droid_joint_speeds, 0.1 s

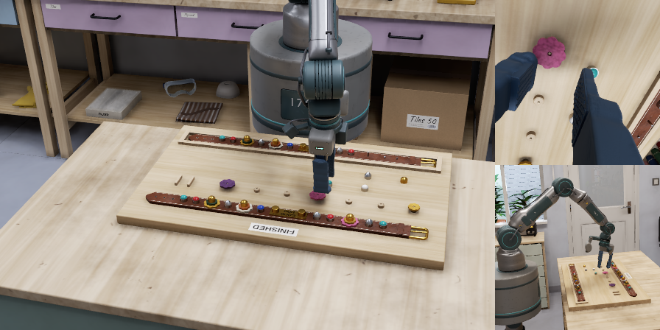R joints -5 47 93 4 51 -79, 573 56 76, -21 4 -98, -96 15 21, 40. Torso joints 264. Camera 1890 63 888, -85 -11 -51, -11 99 -3

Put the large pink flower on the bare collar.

[0.02, 0.07, -0.11, -0.01, 0.05, -0.01, 0.56, 0.000]
